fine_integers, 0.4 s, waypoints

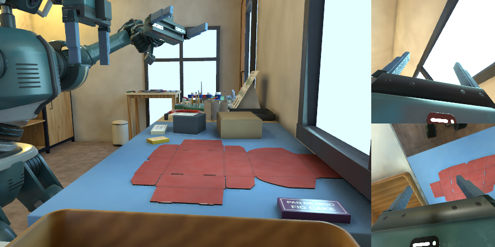R 378 -176 284, 0 0 -100, 0 100 0, 110. L 546 21 388, 79 -59 16, 61 76 -23, 110. Base. Camera 690 -740 250, -19 97 -17, 98 19 -1
37775,-17567,28358,-3,31416,9,11000,54588,2092,38777,2892,14176,-7227,11000,0,0,0

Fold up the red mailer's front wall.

37778,-17572,28388,-4,31415,1,11000,49346,-399,34846,9654,13244,-6161,11000,-6,3,0
